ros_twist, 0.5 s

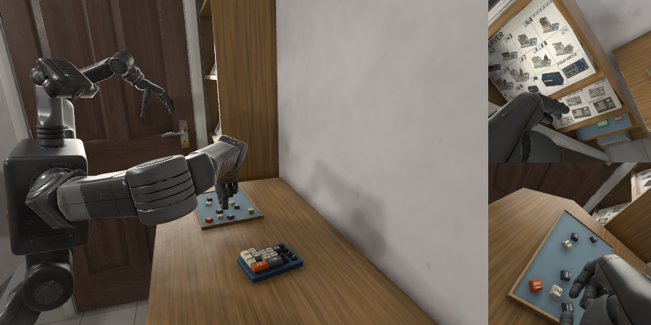R 453 -193 61, -1 -2 -100, 26 97 -2, 8, tips 18 30 107, 18 64 108, 7 43 74, -10 40 66, -21 39 60. L 406 273 310, 0 0 -100, -100 0 0, 96, tips 15 12 123, 21 -106 124, 4 -106 125, -13 -107 122, -28 -104 102. Base. Camera 118 -959 451, 46 84 -29, 87 -49 -5

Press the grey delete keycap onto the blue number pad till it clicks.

right_twist: {linear: {x: 0.033, y: 0.132, z: -0.067}, angular: {x: 0.03, y: 0.00, z: 0.72}}
right_gripper: {position: 0.009}
right_thumb: {thumb_x: 0.000, thumb_y: 0.000, thumb_z: 0.000}
right_index: {index_x: 0.000, index_y: 0.000, index_z: 0.000}
right_middle: {middle_x: 0.000, middle_y: 0.000, middle_z: 0.000}
right_ring: {ring_x: 0.000, ring_y: 0.000, ring_z: 0.000}
right_little: {little_x: 0.000, little_y: 0.000, little_z: 0.000}
left_twist: {linear: {x: 0.002, y: 0.002, z: -0.001}, angular: {x: 0.00, y: 0.00, z: 0.00}}
left_gripper: {position: 0.096}
left_thumb: {thumb_x: 0.000, thumb_y: 0.000, thumb_z: 0.000}
left_index: {index_x: 0.000, index_y: 0.000, index_z: 0.000}
left_middle: {middle_x: 0.000, middle_y: 0.000, middle_z: 0.000}
left_ring: {ring_x: 0.000, ring_y: 0.000, ring_z: 0.000}
left_little: {little_x: 0.000, little_y: 0.000, little_z: 0.000}
cmd_vel: {linear: {x: 0.000, y: 0.000}, angular: {z: 0.000}}
